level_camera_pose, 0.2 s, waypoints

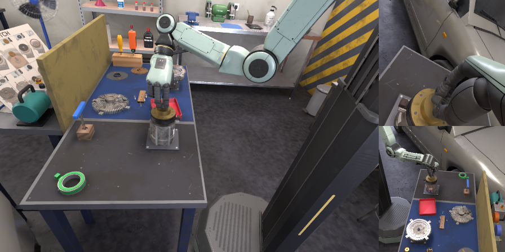R -58 401 653, 0 100 0, -13 0 -99, 1, tips 19 44 148, 31 63 150, 8 65 149, -14 52 68. Base. Camera 582, 6 61 79, 100 -9 0
R486600413500600500487500401001t500500500i500500500m500500500r500500500 B500500500

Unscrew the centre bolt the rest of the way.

R485600413500600500493500400002i500501500m500501500
